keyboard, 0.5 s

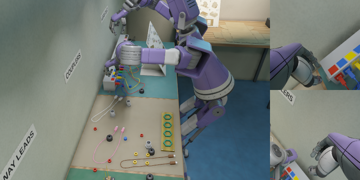R -103 564 1318, -1 100 0, -97 -1 -23, 23, tips 15 28 124, 24 66 125, 6 66 126, -10 40 66. L -152 823 1250, -3 100 1, 97 3 -22, 23, tips 15 -28 125, 24 -65 125, 6 -66 125, -10 -40 66. Base. Camera 966, 0 60 80, 100 1 0

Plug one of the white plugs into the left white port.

B -12 62 2.2
